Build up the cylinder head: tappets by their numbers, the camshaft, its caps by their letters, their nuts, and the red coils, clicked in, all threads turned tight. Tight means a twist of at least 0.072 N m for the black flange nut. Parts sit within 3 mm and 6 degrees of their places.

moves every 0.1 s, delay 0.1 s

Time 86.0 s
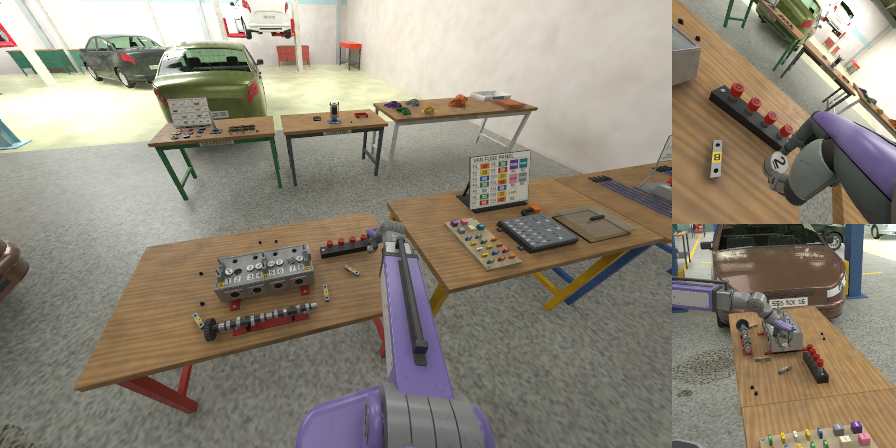C542 R534678415501600500477500597007t515527622i515566623m507531573r492528567l483530558e544628364

R448474491t503528489i505471491m500501498
R444480491m500501498r500501498
R442486491500500501500t504530488i504470490r500501498
R441492491t504528489i505472491r500501498
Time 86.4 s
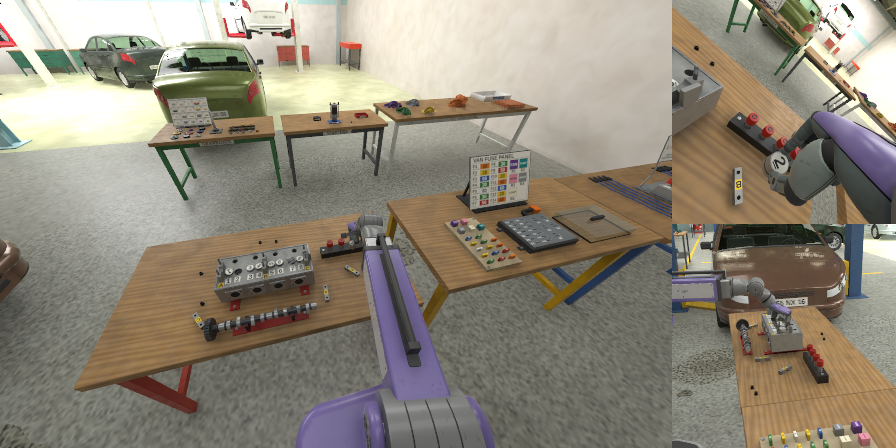C542 R513668412501600500477500597007t515527622i515566623m507532571r492528565l483531557e527618361

R441494491t503526490i504474492
R441495491t503525491i504475493
R441495490t503524491i504476493
R441496490
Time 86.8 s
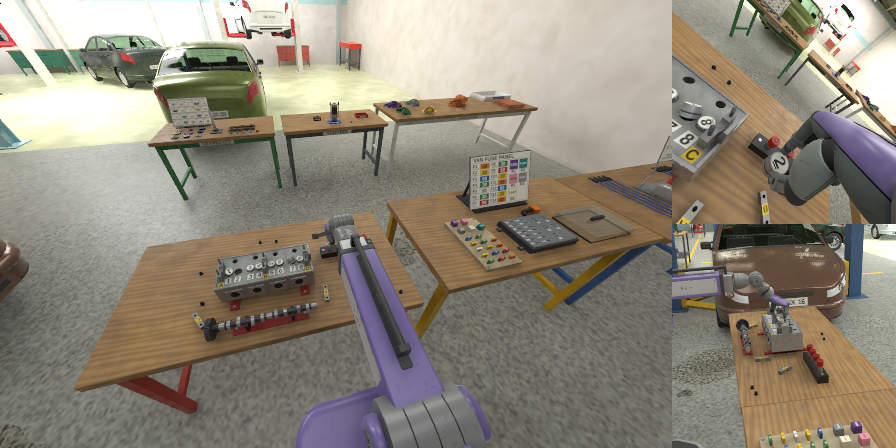C542 R486666408501600500477500597008t515526622i515566623m507533570r492529564l483531556e503616358

R442496491i504477494
R442496491t503527490i504474492
R441495490t504530488i505471490
R441495490t504529488
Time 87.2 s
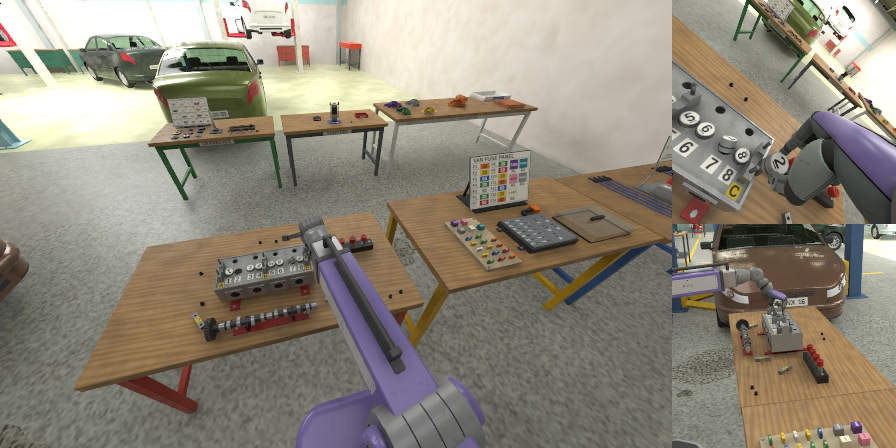C542 R462664405501600500477500597007t515527622i515566623m507533570r492529564l483531556e484615356

R441495491
R441495491t504532486i505468489
R442495491t505533485
R442496491i505467488
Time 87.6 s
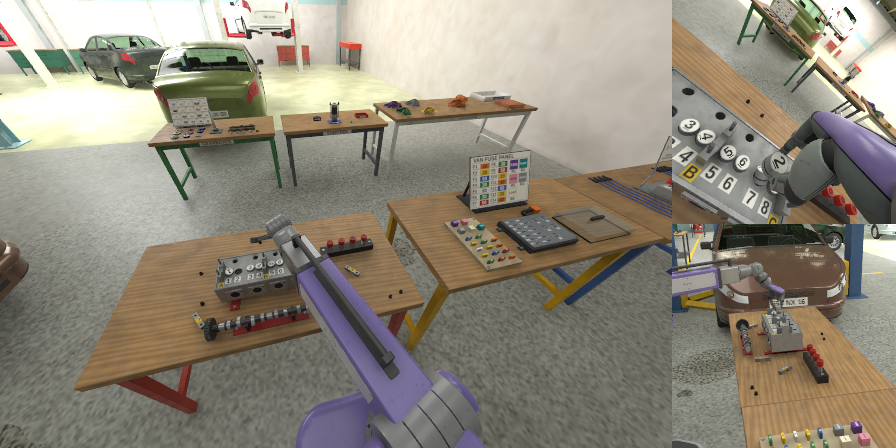C542 R441663402501600500477500597007t515527622i517566623m507533570r492529564l483531556e468614355

R442498490t505532486
R442501490t505530487i504468488
R442506491t505529488i505470490
R443513491t504528489i505471491
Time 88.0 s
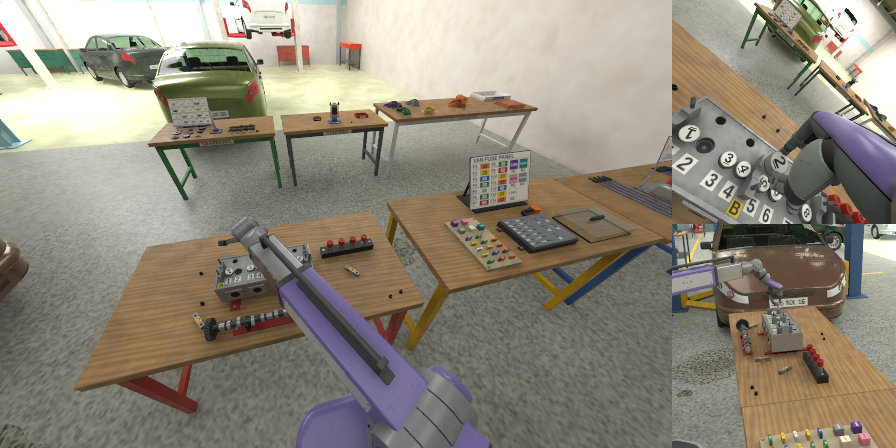C542 R414664398501600500477500597007t516527622i515566623m507533570r492529564l483531556e442614353

R448522492t503530487i505470490
R456533492t503531487i506469489
R469537495t503528489i505471491
R482537497t503527489i504472491
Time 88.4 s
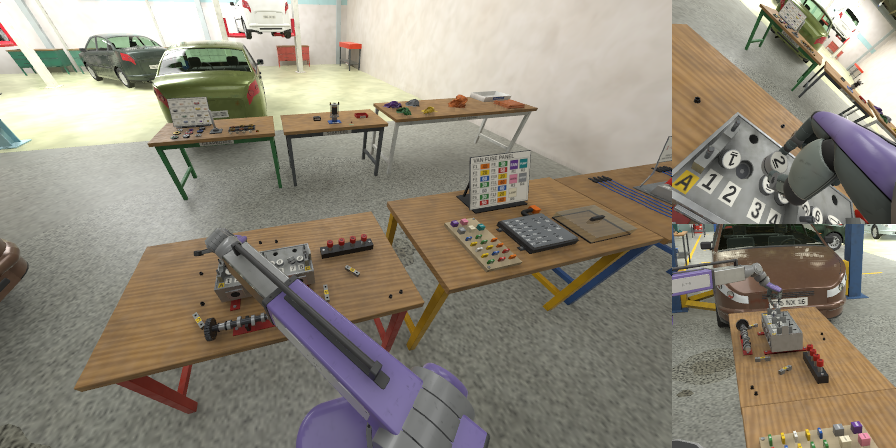C542 R395676395501600500477500597007t516527622i515566623m507533570r492529564l483531556e425624352

R494526498
R499512499t502526490i504473492
R501502499
Rt504525491
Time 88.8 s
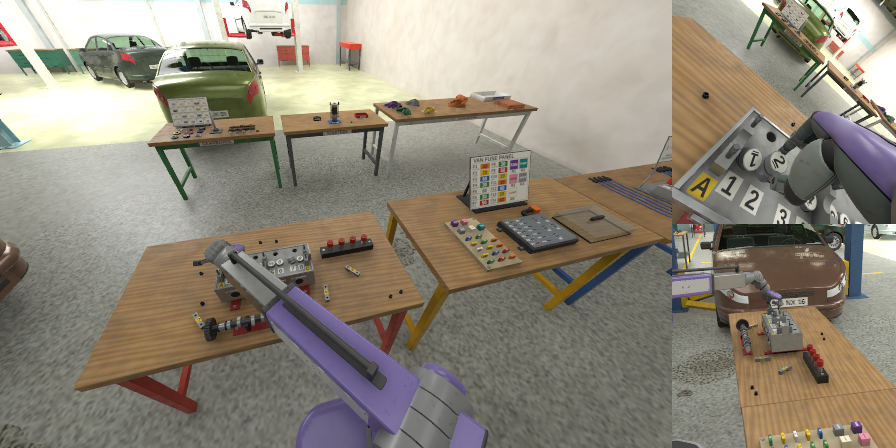C542 R393683395500600500477500597007t515527622i515566623m507533570r492529564l483531556e423630352

hold
Ri504475493
Rt502525491i504477493
R502498500t502524491i504478494
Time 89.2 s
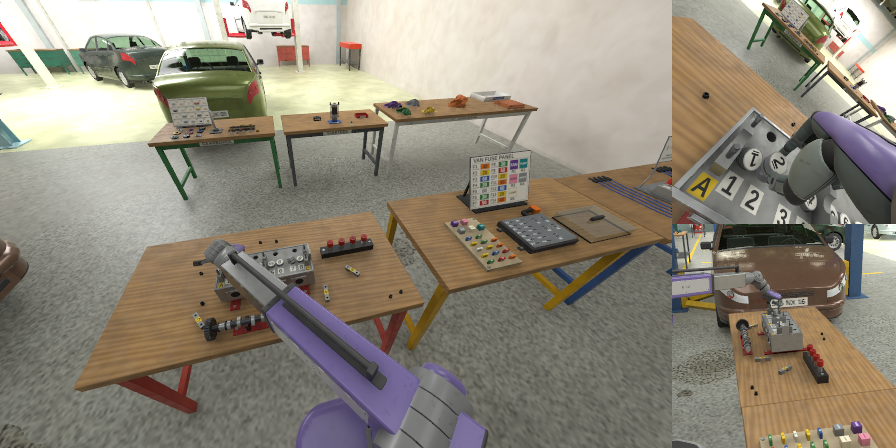C542 R393683395500600500477500597008t516526622i515565623m507533570r492529564l483531556e423630352

R503497500
Rt502529488i504473491
Rt503531487i504469489
hold
